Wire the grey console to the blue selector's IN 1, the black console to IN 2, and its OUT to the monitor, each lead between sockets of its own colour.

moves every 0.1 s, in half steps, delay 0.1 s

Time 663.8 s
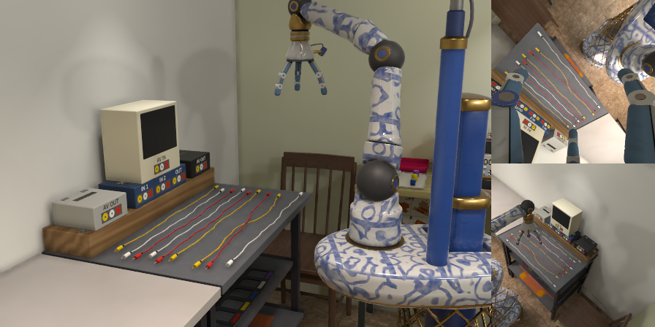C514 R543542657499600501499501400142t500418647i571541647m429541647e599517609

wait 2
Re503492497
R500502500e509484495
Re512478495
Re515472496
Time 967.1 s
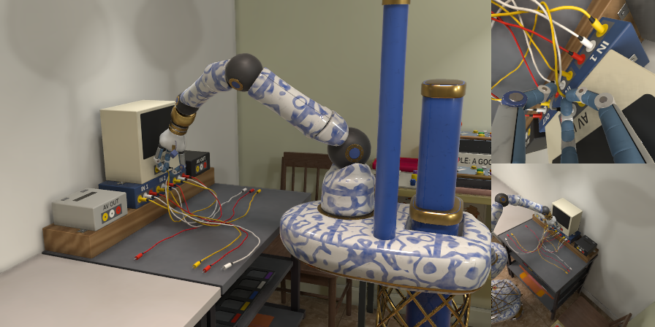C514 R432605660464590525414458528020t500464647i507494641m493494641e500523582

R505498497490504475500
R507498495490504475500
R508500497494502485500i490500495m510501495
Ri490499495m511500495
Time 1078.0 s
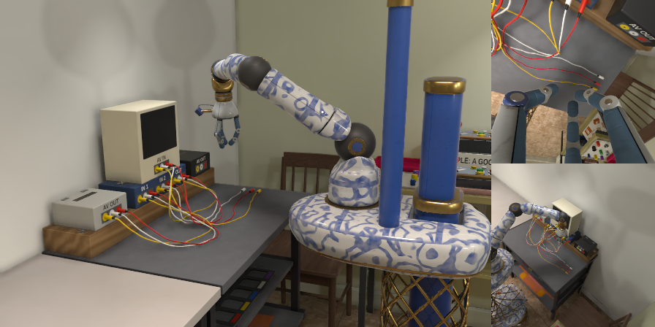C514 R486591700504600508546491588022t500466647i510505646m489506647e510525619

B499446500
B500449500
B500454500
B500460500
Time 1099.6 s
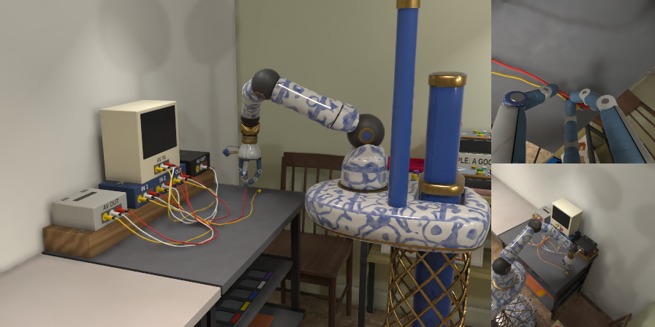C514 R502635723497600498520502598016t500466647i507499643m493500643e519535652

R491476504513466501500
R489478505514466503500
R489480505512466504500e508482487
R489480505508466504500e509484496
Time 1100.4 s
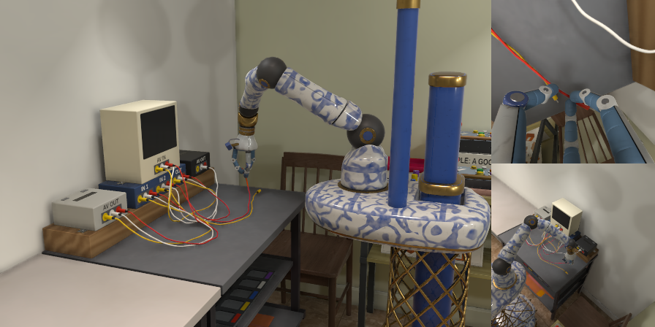C514 R497626726489599508467489594016t500466647i507499643m493500643e523527651

R484484511499464503500
R482484510499464503500
R481486511498464504500
R480486514498464504500e504508527
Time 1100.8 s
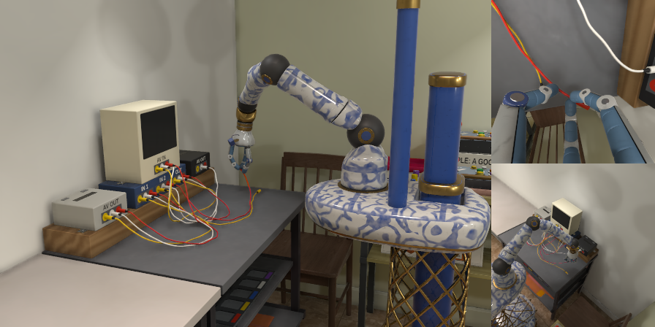C514 R493622728486599503443489581016t500466647i507499643m493500643e526526657

R480488514497464502500
R479490512497464502500
R476494514497464502500
R474496515497464502500
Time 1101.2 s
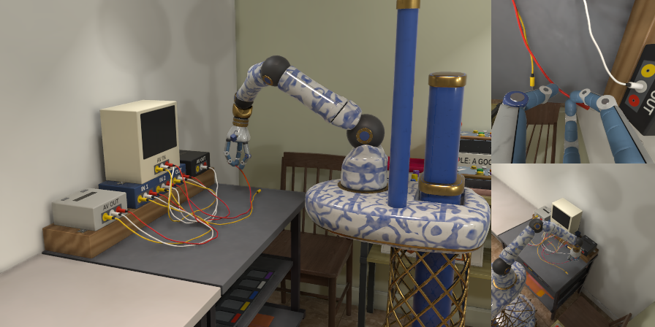C514 R488620730484599497423489562016t500466647i507499643m493500643e526529663

R474498515497464502500
R474502515497464502500
R473506514497468502500
R473510514497472502500
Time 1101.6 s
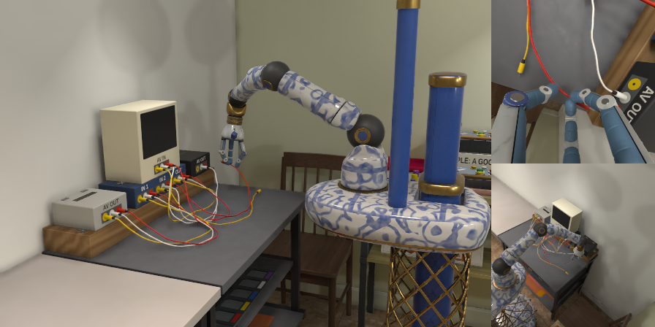C514 R482620734485598490409490539016t500466647i507499643m493500643e527535672

R470516516499480503500
R465522517501490502500
R469520514
R475516510
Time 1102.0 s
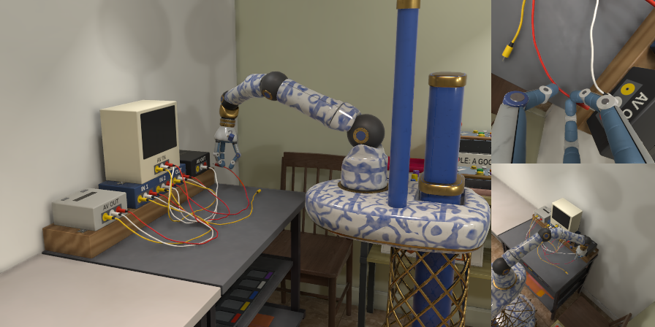C514 R475624737486598487404490527016t500466647i507499643m493499643e526545678

R486508505
hold
hold
hold
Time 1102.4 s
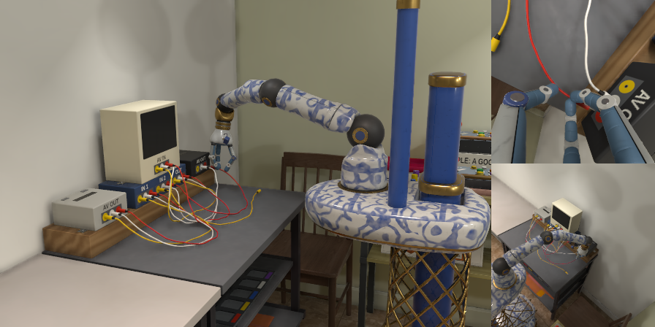C514 R473625738485598487405489528016t500466647i507499643m493499643e526547679

hold
R495496503503504498500
R489494505506506498500
R486498505504504499500
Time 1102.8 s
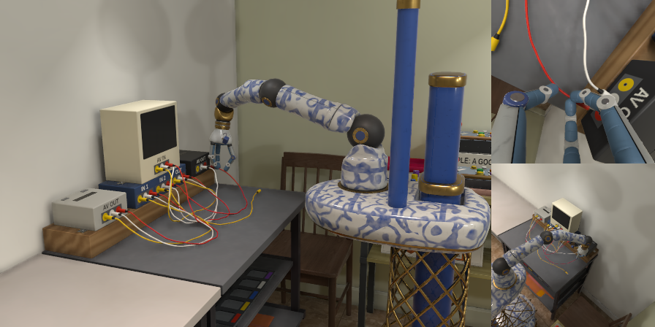C514 R471625739486598490405489530016t500466647i507499643m493499643e525547679

R487500506502502499500
R490500507
R492498503
R496500501
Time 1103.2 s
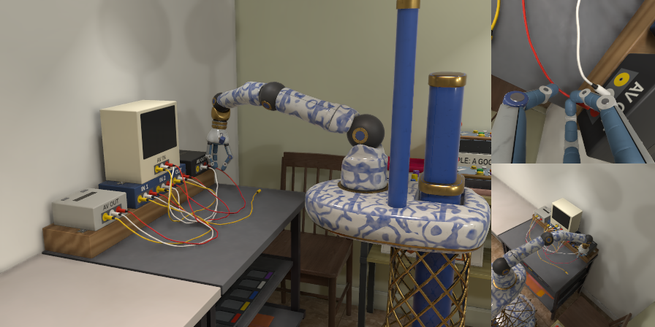C514 R469625740486599491405490531016t500466647i507499643m493499643e525550680

hold
hold
hold
hold
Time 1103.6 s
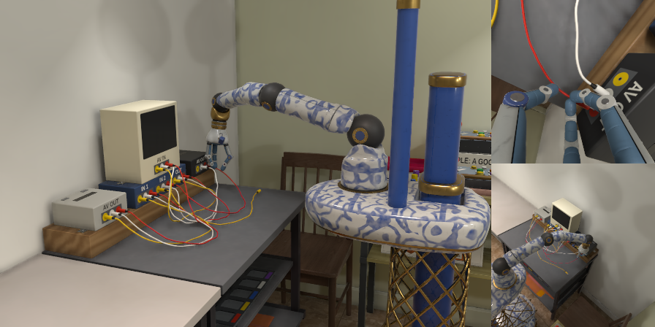C514 R469625740486599491405489530016t500466647i507499643m493499643e525551681

R497496499504504502500
R496494498506508505500
R496492498508508504500
R497494499507508503500
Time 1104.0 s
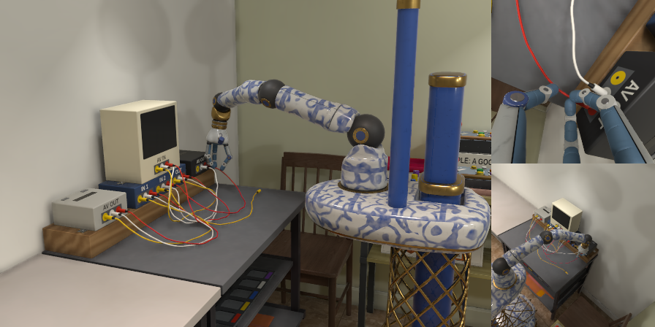C514 R469624740483598495407486534016t500466647i507498643m493499643e524546677

R497496499504504502500
hold
hold
hold
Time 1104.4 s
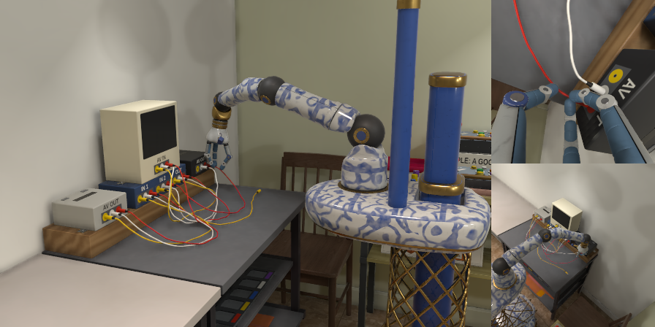C514 R468623739482598497408485536016t500465647i507498643m493498643e524545675

hold
R496498501505504504500
R493496500507508507500e492484471
R488494501510508515500
R487496502515506521500
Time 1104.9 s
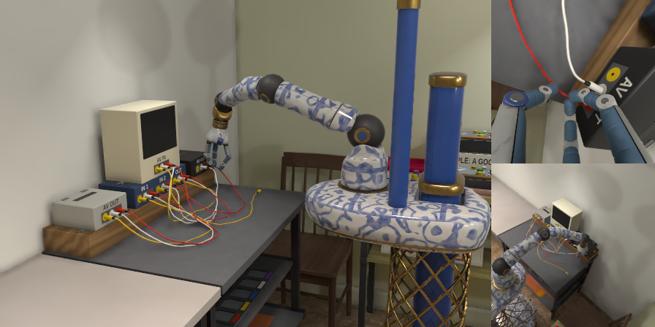C514 R467623739477597502411477539017t500465647i507497643m493497643e523541671

R488498504515504526500
R485502506513504525500
R486502507511502526500
R484502509510502525500i489506497m510505497
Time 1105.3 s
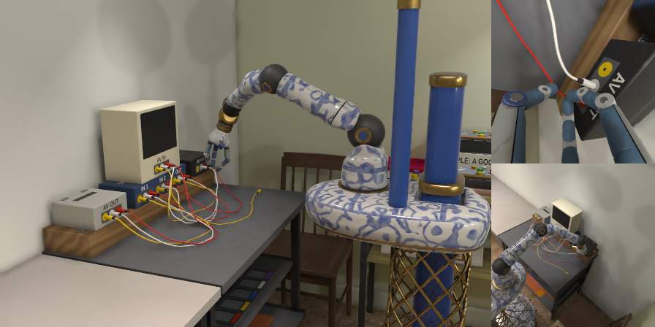C514 R465623740459590512418458538022t500463647i508492641m493493641e526533668

R484502509507502514500m510508498
R486502505i490506498m511507497
R491502504500498500500m509506498
R496502501497498492500
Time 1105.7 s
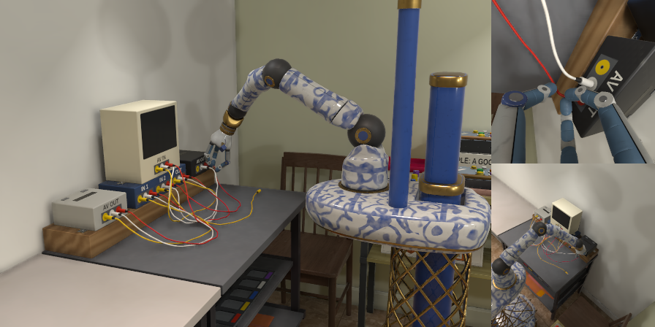C514 R465622740455588514420453537024t500463647i508490640m494491640e527531668

R502500499494500485500
R503500498491500480500
R506498498490498478500
R508498497490498478500i490502496m510502496
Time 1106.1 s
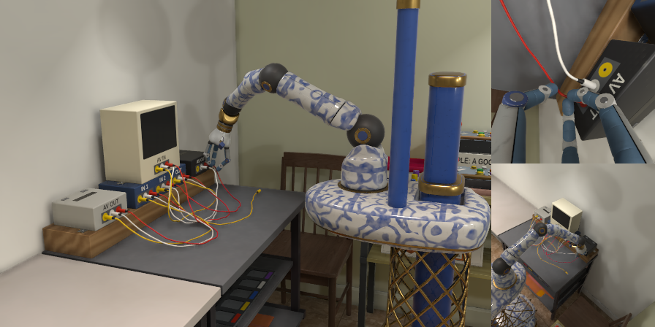C514 R466622740468594508414467539018t500465647i507496642m493497643e524535668

R506500498494500485500
R504500499498500494500i490499495
Ri489499494m511499494
Rm511499494
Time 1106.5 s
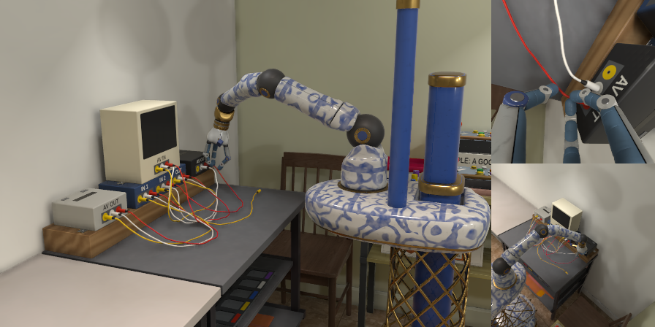C514 R467623739474596506412474539016t500466647i507499643m493500643e523538669

Ri506503502m494503502
Ri509504502m491504502
Ri508504501m492503501
Ri506503501m494503501
Ri499502501m501502501
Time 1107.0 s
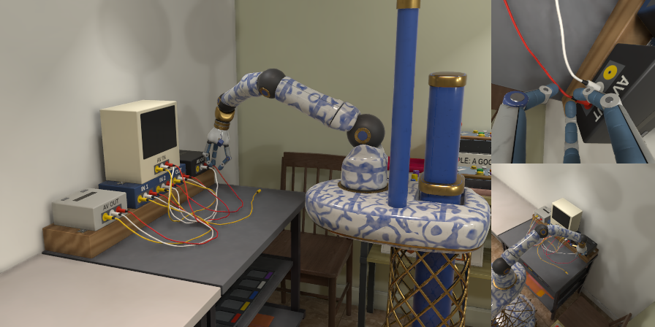C514 R467623739474596506412474539026t500466647i514503645m486503645e524538669

Ri496502501m503502501
Rm504501501
Ri496501501m503501501
hold
